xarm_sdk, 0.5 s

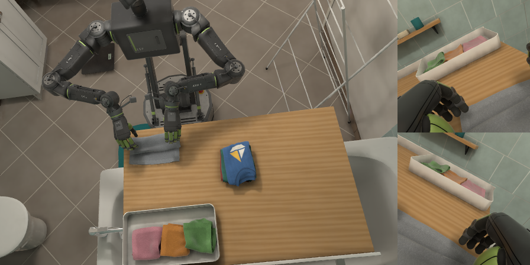R 537 -103 939, 20 24 -95, 98 4 21, 47, tips 15 17 124, 21 77 125, 4 80 125, -13 79 122, -27 80 110. L 528 53 938, 21 -22 -95, -98 -3 -21, 45, tips 15 -18 124, 21 -77 125, 4 -79 125, -12 -79 122, -27 -80 110. Base. Camera 1077 297 2248, -38 -7 -92, 8 99 -11
right.set_servo_cartesian([537.5, -102.7, 939.4, 167.4, -13.1, 95.0])
right.set_gripper_position(415)
right.move_thumb(15.3, 16.8, 124.2)
right.move_index(21.0, 77.5, 125.3)
right.move_middle(3.8, 79.9, 125.3)
right.move_ring(-12.6, 78.7, 121.7)
right.move_little(-27.5, 80.3, 109.5)
left.set_servo_cartesian([527.8, 52.7, 938.2, -167.8, -13.0, -91.1])
left.set_gripper_position(397)
left.move_thumb(15.4, -18.5, 124.3)
left.move_index(20.8, -77.4, 125.2)
left.move_middle(4.2, -79.3, 125.3)
left.move_ring(-12.4, -78.6, 121.5)
left.move_little(-27.1, -80.1, 109.6)
base.move(0.0, 0.0, 0.0)

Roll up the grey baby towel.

right.set_servo_cartesian([507.5, -103.6, 903.6, 159.6, -12.5, 96.6])
right.set_gripper_position(410)
right.move_thumb(15.3, 16.1, 124.1)
right.move_index(21.0, 77.3, 125.3)
right.move_middle(3.8, 77.3, 124.7)
right.move_ring(-12.6, 78.0, 121.7)
right.move_little(-27.4, 79.9, 109.6)
left.set_servo_cartesian([497.1, 52.6, 903.9, -159.9, -12.6, -92.9])
left.set_gripper_position(405)
left.move_thumb(14.9, -16.0, 124.2)
left.move_index(20.9, -76.4, 125.1)
left.move_middle(4.2, -77.5, 125.4)
left.move_ring(-12.4, -77.8, 121.5)
left.move_little(-27.0, -79.6, 109.5)
base.move(0.2, 0.1, 0.0)
